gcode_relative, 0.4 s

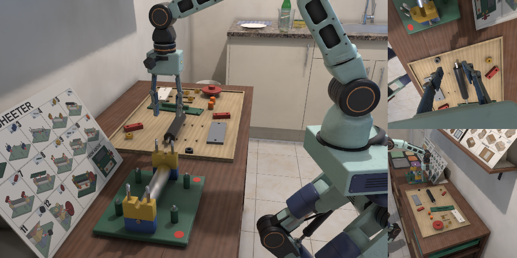R 542 -137 152, 0 0 -100, 96 -30 1, 58. Base. Camera 550 826 548, -8 -90 -44, -100 10 -1

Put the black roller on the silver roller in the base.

G91 G1 X-18.0 Y-90.2 Z-15.6
